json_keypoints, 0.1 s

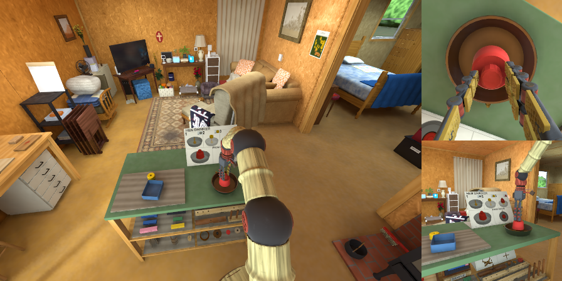R 681 -259 112, -1 1 -100, -20 98 1, 43. Camera 58 151 1008, 70 -34 -63, -43 -90 0
{"arm": {"points": [681.9, -259.3, 231.7, 687.4, -289.4, 111.5, 675.2, -227.8, 111.9]}}

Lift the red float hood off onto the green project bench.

{"arm": {"points": [683.0, -258.5, 231.7, 672.7, -288.4, 111.7, 691.3, -228.4, 111.6]}}
